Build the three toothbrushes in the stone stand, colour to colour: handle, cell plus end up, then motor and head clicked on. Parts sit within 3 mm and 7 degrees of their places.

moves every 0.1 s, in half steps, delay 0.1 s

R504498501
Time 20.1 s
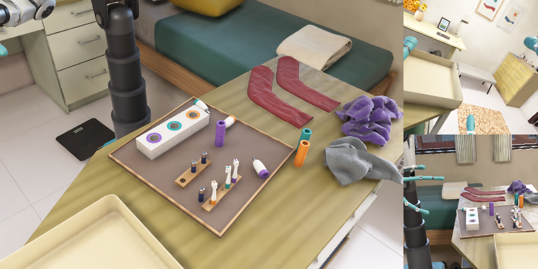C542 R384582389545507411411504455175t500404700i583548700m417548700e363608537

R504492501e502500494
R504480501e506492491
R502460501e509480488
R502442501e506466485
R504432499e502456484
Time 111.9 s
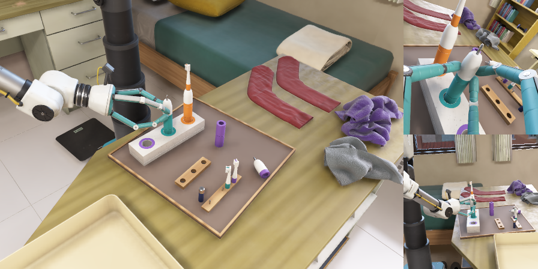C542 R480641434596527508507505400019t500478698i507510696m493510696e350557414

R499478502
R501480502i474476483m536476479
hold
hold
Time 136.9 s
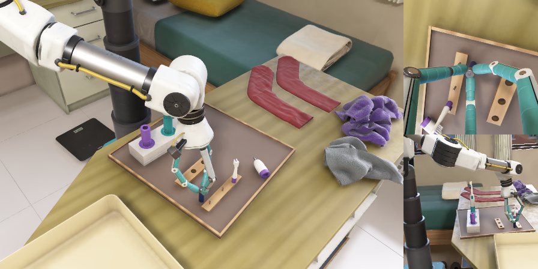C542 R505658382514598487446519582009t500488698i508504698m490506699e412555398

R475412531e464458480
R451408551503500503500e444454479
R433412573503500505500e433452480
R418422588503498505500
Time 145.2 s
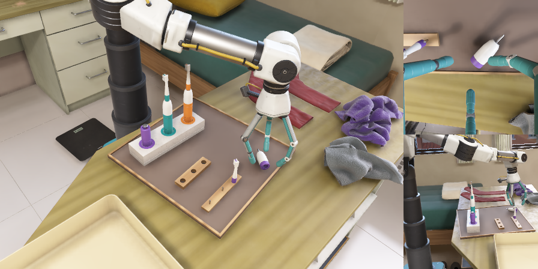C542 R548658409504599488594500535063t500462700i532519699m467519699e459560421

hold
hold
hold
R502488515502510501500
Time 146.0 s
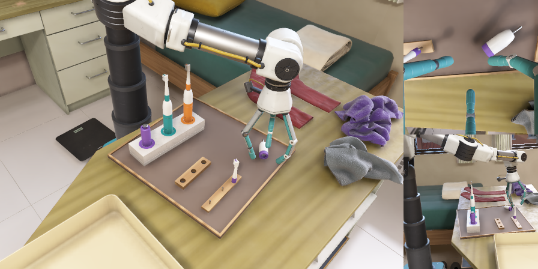C542 R549656413503600491597499524063t500462700i532519699m467519699e460560423

R514490562512542501500
R515494558512538501500e517534544
R515498552510534503500e508558562
R507506541508530502500e504574569
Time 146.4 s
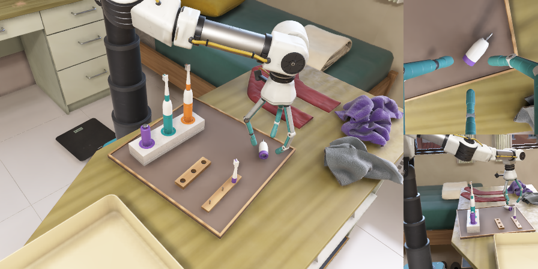C542 R552655422501600497600499502063t500462700i532519699m467519699e463561426

R501516527505524503500e504558561
R498520516501516502500
R498516508
R499508504500504500500
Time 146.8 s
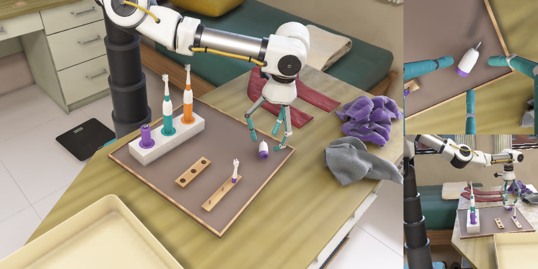C542 R552657426500600500599500490063t500462700i532519699m467519699e463571435

hold
hold
hold
R499520502t500504500i497498500m503499500
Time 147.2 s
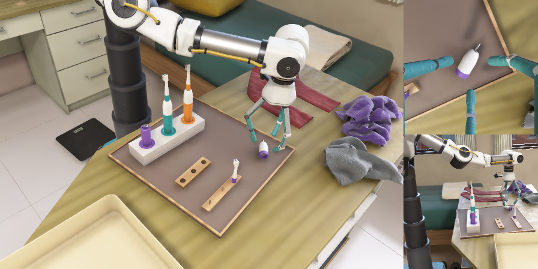C542 R552658426500600500599500489063t500462700i532519699m467519699e464572436

R499538502t500505500i496498500m504498500
R499550504t500505500i496498500m504498500
R499544504t500506500i496498500m504498500
R499530504t500506500i496497500m504498500
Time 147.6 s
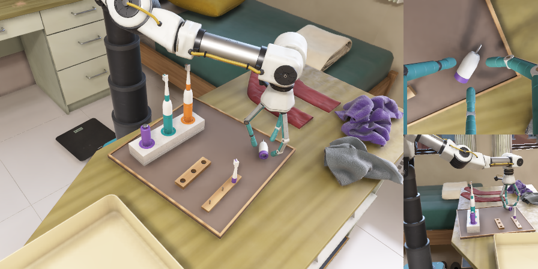C542 R552663426500600500599500489053t500468700i529517699m471517699e465572438

Rt500506500i496497500m504498500
Rt500506500i496497500m504498500
Rt500506500i496498500m504498500
Rt500506500i496498500m504498500
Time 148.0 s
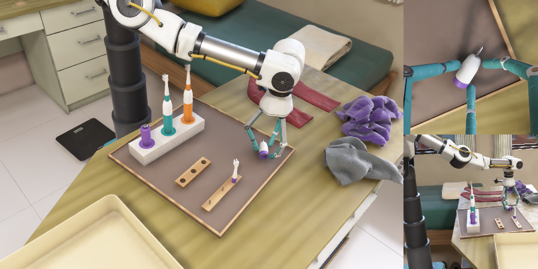C542 R552666426500600500599500489040t500476700i523513699m476514699e465572439

Rt500501500i496498500m504497500
Rt500502499i498499499m501498499
Rt500510497i490494497m510493497
Rt500519494i481488493m519489493
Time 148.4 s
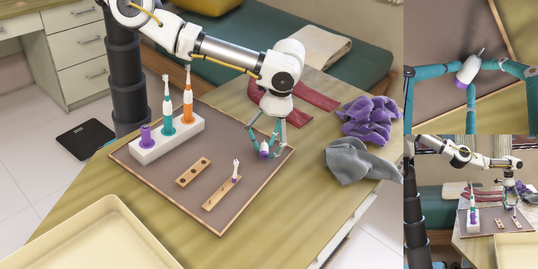C542 R552666426500600500599500489036t500478700i521513699m477513699e465572439

Rt500522492i476484490m525485490
Rm523485491
Ri479484491m520484492
R499494502i479483491
R499478502499494498500
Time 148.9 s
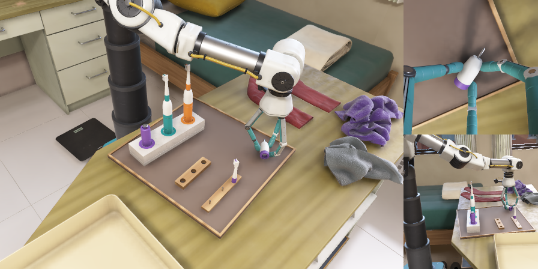C542 R552667426500600500599500489029t500481698i518512698m482513698e465572439

R498462501499486496500
R495448503499474489500i480482491m519484492
R493444502500462485500
R491442504498454483500
